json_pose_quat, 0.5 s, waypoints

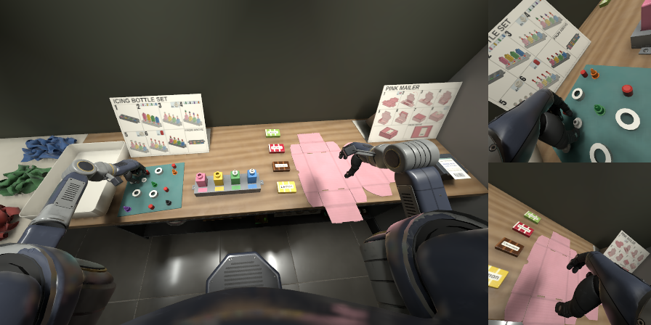R 410 -401 217, 0 0 -100, 97 -26 0, 68, tips 15 5 125, 24 88 125, 6 89 125, -10 41 66, -21 39 60. L 521 451 45, 0 0 -100, -89 45 0, 15, tips 15 -26 124, 15 -68 126, 6 -44 74, -10 -40 66, -21 -39 59. Base. Camera 105 -5 711, 57 -4 -82, -7 -100 0
{"right": {"position": [0.410, -0.401, 0.217], "rotation": [0.001, 0.793, 0.609, 0.000], "gripper": 0.068, "thumb": [0.015, 0.005, 0.125], "index": [0.024, 0.088, 0.125], "middle": [0.006, 0.089, 0.125], "ring": [-0.010, 0.041, 0.066], "little": [-0.021, 0.039, 0.060]}, "left": {"position": [0.521, 0.451, 0.045], "rotation": [0.001, -0.526, 0.851, -0.001], "gripper": 0.015, "thumb": [0.015, -0.026, 0.124], "index": [0.015, -0.068, 0.126], "middle": [0.006, -0.044, 0.074], "ring": [-0.010, -0.040, 0.066], "little": [-0.021, -0.039, 0.059]}, "base": [0.000, 0.000, 0.000]}

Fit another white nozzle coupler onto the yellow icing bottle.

{"right": {"thumb": [0.015, 0.006, 0.124], "index": [0.024, 0.089, 0.125]}, "left": {"position": [0.522, 0.449, 0.032], "rotation": [0.000, -0.526, 0.851, -0.001], "gripper": 0.014, "thumb": [0.016, -0.025, 0.124], "middle": [0.006, -0.043, 0.074], "ring": [-0.010, -0.040, 0.065]}}
